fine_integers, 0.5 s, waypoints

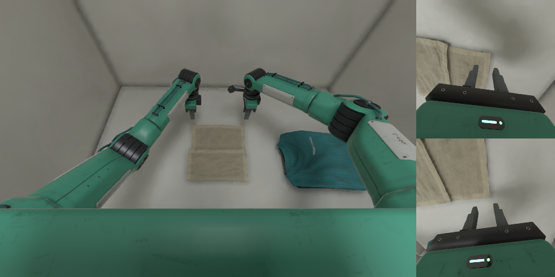R 712 -190 951, -1 0 -100, 100 -1 -1, 37. L 711 75 951, 0 0 -100, 100 -1 0, 34. Base. Head 0 57. Camera 127 -1 1636, 54 0 -84, 0 -100 0
71153,-19025,95056,-22281,-22050,51,3662,71145,7524,95073,-22317,-22062,-28,3427,0,0,0,-9,9980

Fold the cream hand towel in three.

71090,-18886,87404,-22276,-22050,55,3662,71159,7603,87439,-22314,-22057,-16,3427,-20,1,-1,-9,9955
